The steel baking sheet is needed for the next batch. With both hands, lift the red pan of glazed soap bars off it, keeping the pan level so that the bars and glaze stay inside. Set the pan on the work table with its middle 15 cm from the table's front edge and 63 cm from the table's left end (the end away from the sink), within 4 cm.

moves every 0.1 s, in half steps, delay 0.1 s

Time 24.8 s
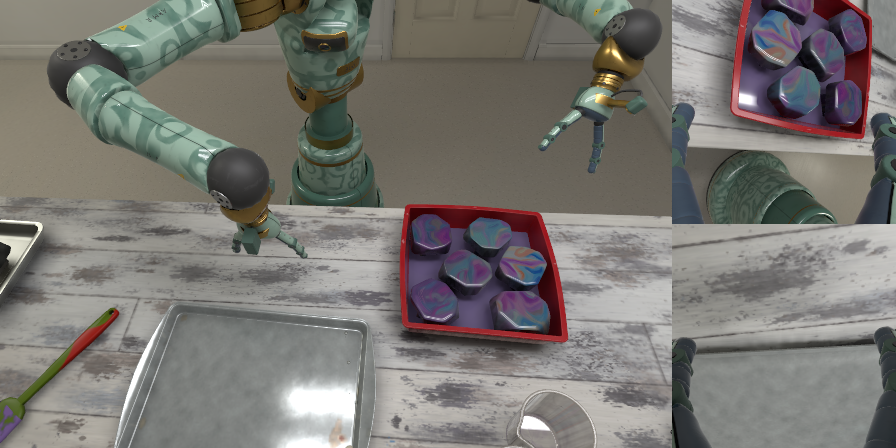C554 R471626329501600509599500488083t500450596i500549597e419576362 L580612356461570440412452501083t500550596i500451597e587588445

R501488508500498500500
hold
hold
hold
hold
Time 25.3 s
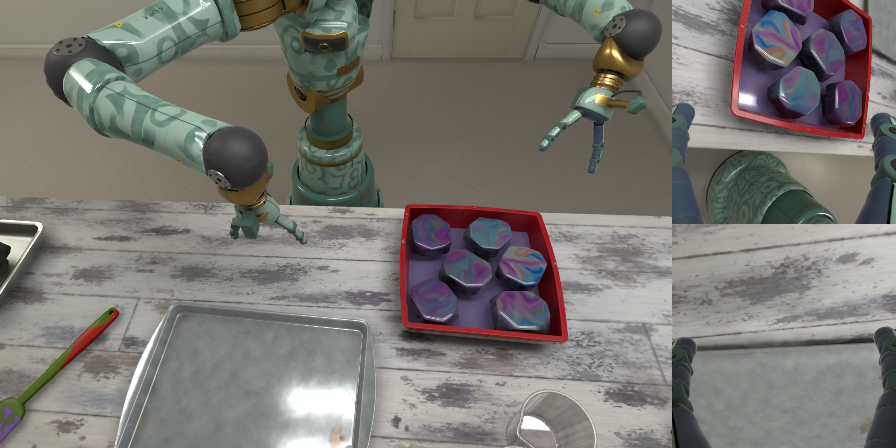C554 R471622331501600510599500489083t500450596i500549597e418575362 L580612356461570440412452501083t500550596i500451597e587588445

hold
hold
hold
hold
hold
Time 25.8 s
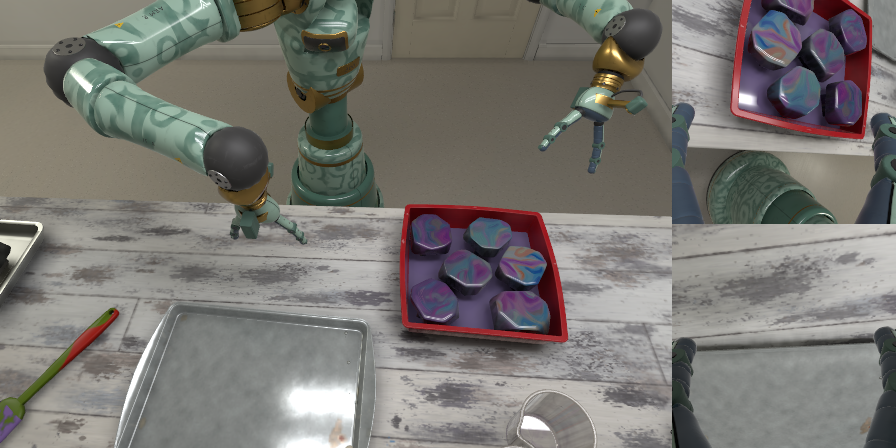C554 R471622331501600510599500489083t500450596i500549597e418575362 L580612356461570440412452501083t500550596i500451597e587588445

done
